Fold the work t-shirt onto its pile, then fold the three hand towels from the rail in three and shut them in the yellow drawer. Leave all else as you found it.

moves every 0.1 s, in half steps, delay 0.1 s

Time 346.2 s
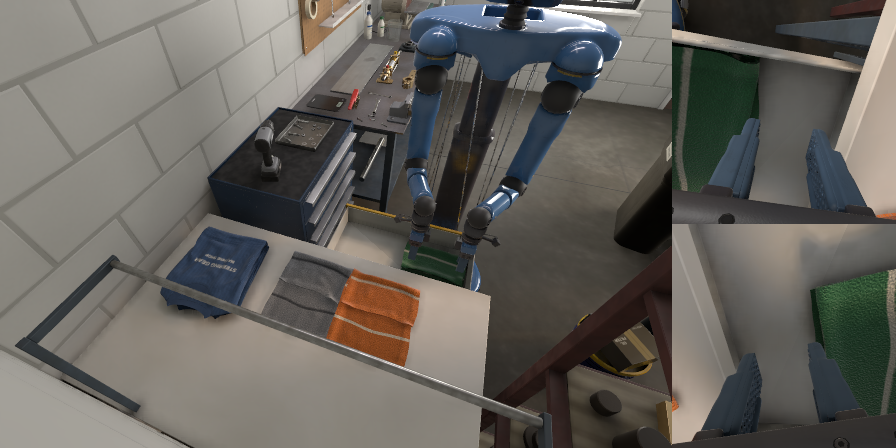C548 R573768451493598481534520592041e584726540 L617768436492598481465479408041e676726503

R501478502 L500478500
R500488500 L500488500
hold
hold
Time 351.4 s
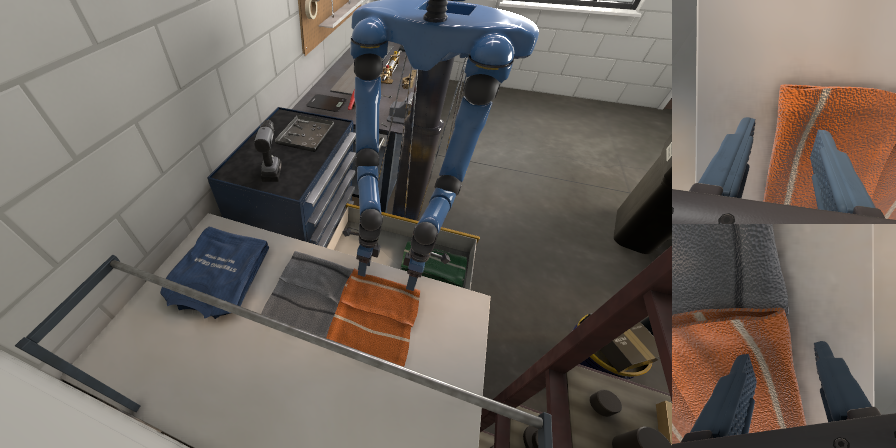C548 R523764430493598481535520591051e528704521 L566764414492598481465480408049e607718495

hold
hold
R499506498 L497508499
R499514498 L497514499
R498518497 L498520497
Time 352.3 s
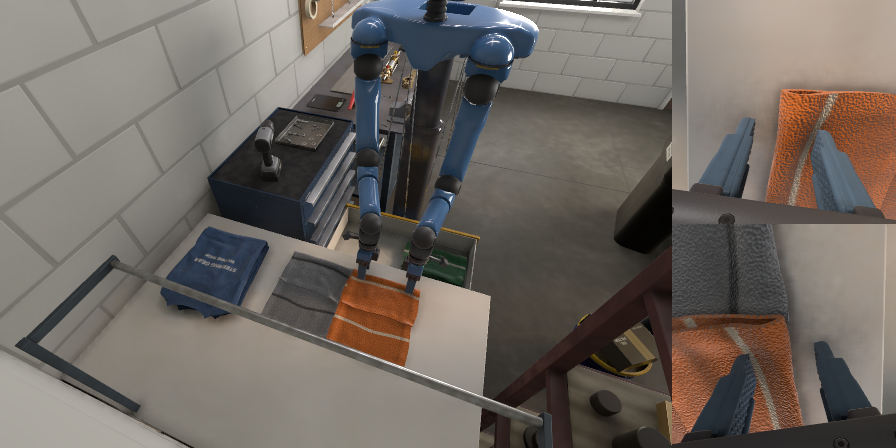C548 R523769429492598481534521592051e529704520 L565769413493598481465480408049e606718495

R500508500 L500510500
R500504500
L500500500
hold
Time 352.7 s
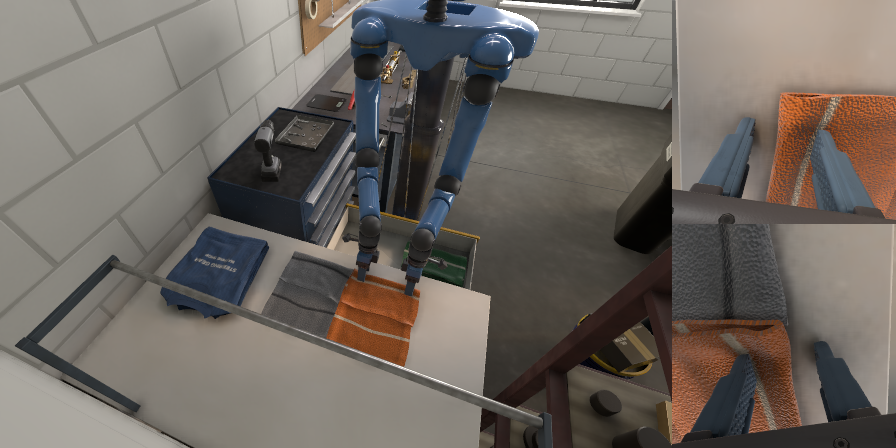C548 R523772429492598481534521592051e528703519 L565772413493598480465479409049e606718495

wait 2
R500502500 L499504498
R499504498
R499506498 L500506500
hold
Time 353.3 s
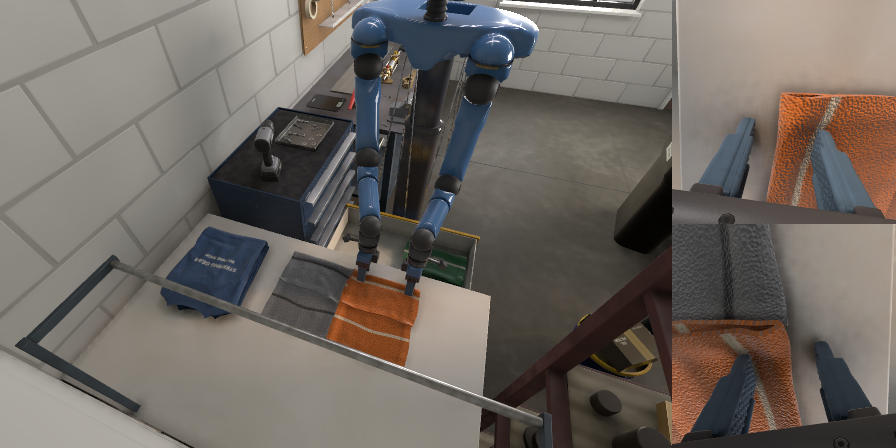C548 R523772429492598481534521592051e528702519 L565772413493598480465479409049e606717495

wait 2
L499508498
R499504498498500501494 L499506498500498500497
L499506496
R498506497500500500490 L499506496500500500492
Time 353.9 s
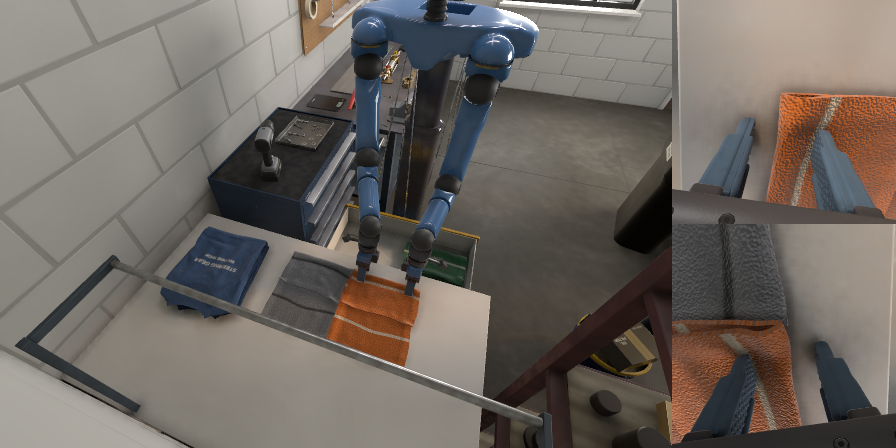C548 R523772429493598480534521592051e528702519 L565772413493598480466479408049e606717495

R498506494 L498506494
R497504492498500501495 L497504492498500501495
hold
R497504495500500500495 L497502492498500501495
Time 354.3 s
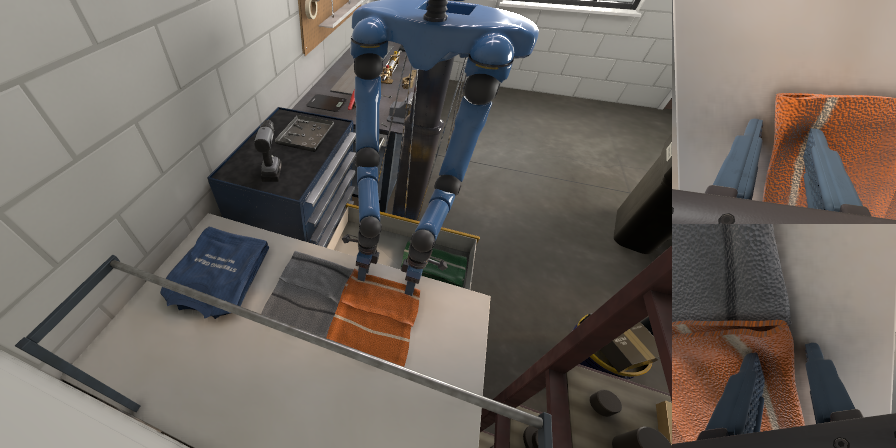C548 R522772428492598480534521592037e528702518 L565772412493598481466479408037e606717494

R497504495 L497504492
R498504494500500500495 L497502492499500498495
R497504492 L497504495
R498502494498500501494 L497504495500500500495
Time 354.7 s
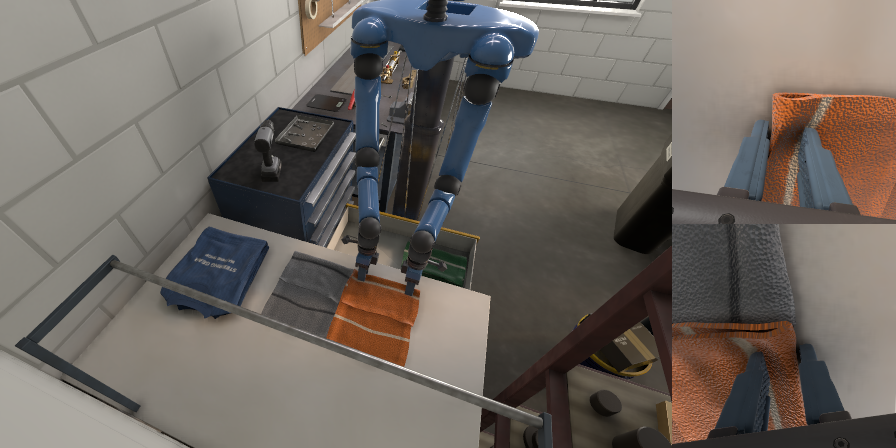C548 R522772427493598481534521592028e528701517 L565772411493598480466479409027e606717493

R497504495
R498504497500500500495 L498504494500500500495
R497502495
R498504494500500500495 L499504496500500500494
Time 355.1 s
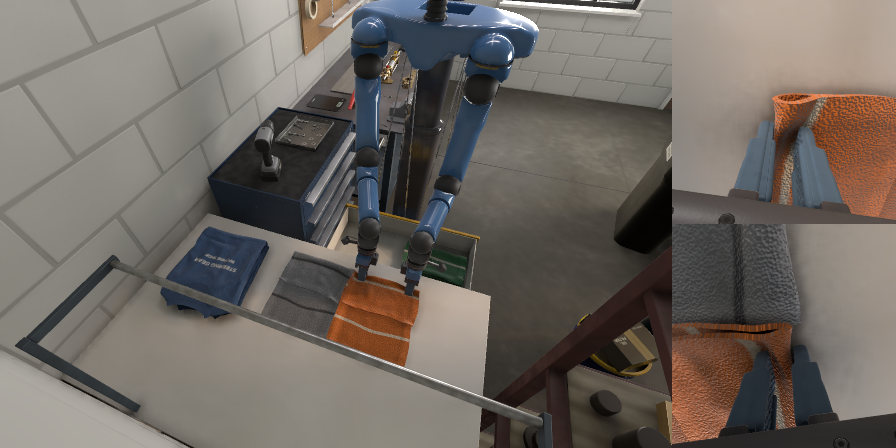C548 R522772426492598480534521592018e528700516 L564772410493598480466479409019e605716493

R498504494 L498506494
R498504497500500500495 L498506494500500500494
R497506495
R497506495503500501496 L499508496502500499496
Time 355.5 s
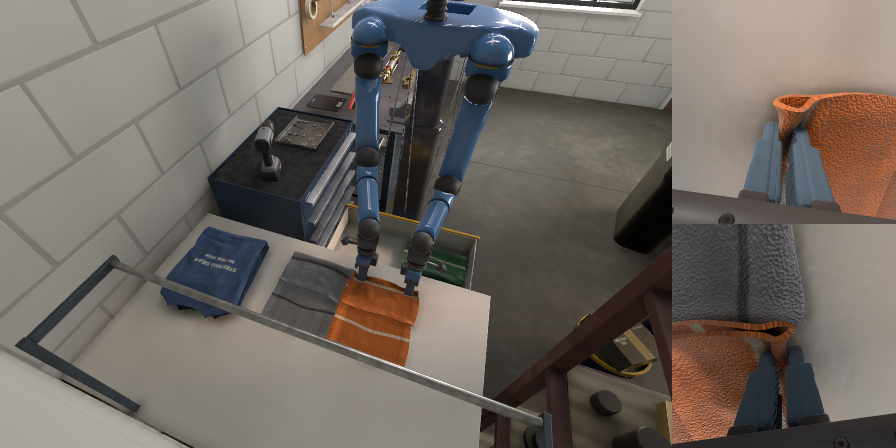C548 R522772425492598480534522592011e528699515 L564772409493598480466478409011e605716492

R497506495 L498508494
L498508494500500500495
R495508496500502500500 L498508494500500500495
L499510496
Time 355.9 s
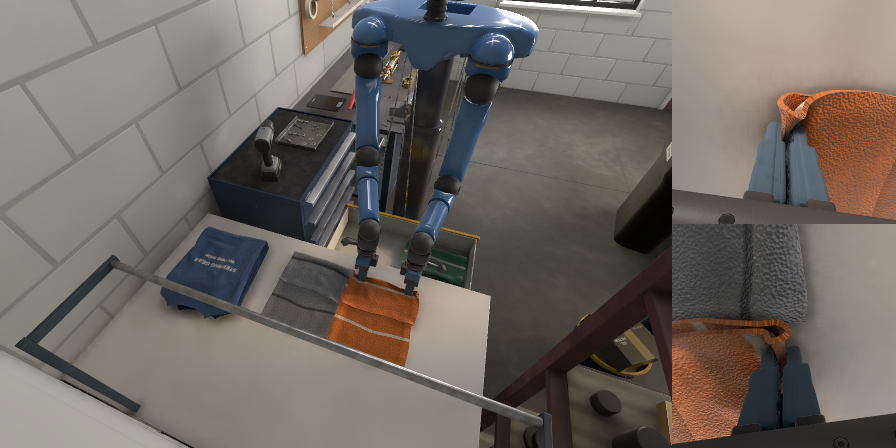C548 R521772424492598480534521592007e528697514 L563772409493598479466478409007e604715491

R496506498
L501510497
L502508499
R497508499
